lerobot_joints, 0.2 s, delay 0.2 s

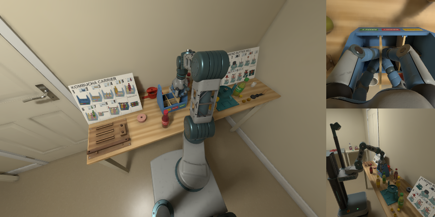R joints 20 -16 13 110 -2 58 -58, 563 -72 137, -2 2 -100, 57 82 0, 7, tips 0 -13 157, 13 0 157, 0 13 157, -13 0 156. Torso joints 575. Base. Camera 13 149 733, 59 -11 -80, -19 -98 0
{"j1.pos": 19.6, "j2.pos": -15.9, "j3.pos": 13.3, "j4.pos": 110.5, "j5.pos": -1.9, "j6.pos": 57.5, "j7.pos": -57.8, "grip.pos": 4, "thumb_x.pos": 0.0, "thumb_y.pos": -12.7, "thumb_z.pos": 156.9, "index_x.pos": 13.1, "index_y.pos": 0.0, "index_z.pos": 156.9, "middle_x.pos": 0.0, "middle_y.pos": 12.9, "middle_z.pos": 156.7, "ring_x.pos": -13.1, "ring_y.pos": 0.0, "ring_z.pos": 156.2, "t1.pos": 575.1, "forward.pos": 0.0, "left.pos": 0.0, "turn_left.pos": 0.0}

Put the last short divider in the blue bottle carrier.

{"j1.pos": 19.7, "j2.pos": -15.9, "j3.pos": 13.7, "j4.pos": 111.0, "j5.pos": -1.8, "j6.pos": 56.5, "j7.pos": -57.8, "grip.pos": 0, "thumb_x.pos": 0.0, "thumb_y.pos": -1.8, "thumb_z.pos": 151.0, "index_x.pos": -4.8, "index_y.pos": -1.0, "index_z.pos": 147.0, "middle_x.pos": 2.0, "middle_y.pos": -4.0, "middle_z.pos": 146.8, "ring_x.pos": 2.2, "ring_y.pos": -1.0, "ring_z.pos": 147.2, "t1.pos": 575.1, "forward.pos": 0.0, "left.pos": 0.0, "turn_left.pos": 0.0}
